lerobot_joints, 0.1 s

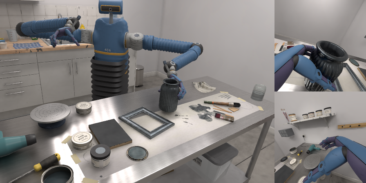R joints 104 41 -80 122 -141 84 -41, 736 -36 361, 61 56 -55, 73 -67 14, 116, tips 15 -27 139, 23 111 142, 6 111 142, -11 111 137. L joints 68 89 -71 116 -156 48 -34, 724 605 126, 80 -32 -50, -38 -93 0, 111, tips 13 22 140, 22 -104 142, 5 -105 142, -11 -104 138. Torso joints 340. Camera 1888 616 647, -90 -16 -42, -20 98 6
{"right_j1.pos": 103.7, "right_j2.pos": 41.2, "right_j3.pos": -79.8, "right_j4.pos": 121.5, "right_j5.pos": -141.3, "right_j6.pos": 83.9, "right_j7.pos": -41.4, "right_grip.pos": 100, "right_thumb_x.pos": 15.0, "right_thumb_y.pos": -27.0, "right_thumb_z.pos": 138.7, "right_index_x.pos": 23.1, "right_index_y.pos": 110.7, "right_index_z.pos": 142.2, "right_middle_x.pos": 6.1, "right_middle_y.pos": 110.9, "right_middle_z.pos": 142.1, "right_ring_x.pos": -10.6, "right_ring_y.pos": 111.5, "right_ring_z.pos": 137.5, "left_j1.pos": 68.2, "left_j2.pos": 89.2, "left_j3.pos": -71.3, "left_j4.pos": 116.5, "left_j5.pos": -156.3, "left_j6.pos": 48.2, "left_j7.pos": -33.9, "left_grip.pos": 96, "left_thumb_x.pos": 12.9, "left_thumb_y.pos": 22.1, "left_thumb_z.pos": 140.5, "left_index_x.pos": 22.2, "left_index_y.pos": -103.6, "left_index_z.pos": 142.3, "left_middle_x.pos": 5.0, "left_middle_y.pos": -105.3, "left_middle_z.pos": 141.7, "left_ring_x.pos": -10.9, "left_ring_y.pos": -104.2, "left_ring_z.pos": 137.7, "t1.pos": 340.2}

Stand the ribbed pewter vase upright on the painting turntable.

{"right_j1.pos": 103.6, "right_j2.pos": 41.2, "right_j3.pos": -79.8, "right_j4.pos": 121.6, "right_j5.pos": -141.3, "right_j6.pos": 83.9, "right_j7.pos": -41.4, "right_grip.pos": 100, "right_thumb_x.pos": 15.0, "right_thumb_y.pos": -27.0, "right_thumb_z.pos": 138.7, "right_index_x.pos": 23.1, "right_index_y.pos": 110.7, "right_index_z.pos": 142.2, "right_middle_x.pos": 6.1, "right_middle_y.pos": 110.9, "right_middle_z.pos": 142.1, "right_ring_x.pos": -10.6, "right_ring_y.pos": 111.5, "right_ring_z.pos": 137.5, "left_j1.pos": 70.8, "left_j2.pos": 87.5, "left_j3.pos": -67.8, "left_j4.pos": 117.0, "left_j5.pos": -149.9, "left_j6.pos": 51.4, "left_j7.pos": -40.3, "left_grip.pos": 84, "left_thumb_x.pos": 17.9, "left_thumb_y.pos": -5.9, "left_thumb_z.pos": 147.5, "left_index_x.pos": 21.2, "left_index_y.pos": -78.5, "left_index_z.pos": 142.3, "left_middle_x.pos": 6.1, "left_middle_y.pos": -90.5, "left_middle_z.pos": 141.5, "left_ring_x.pos": -10.4, "left_ring_y.pos": -101.7, "left_ring_z.pos": 137.9, "t1.pos": 340.5}
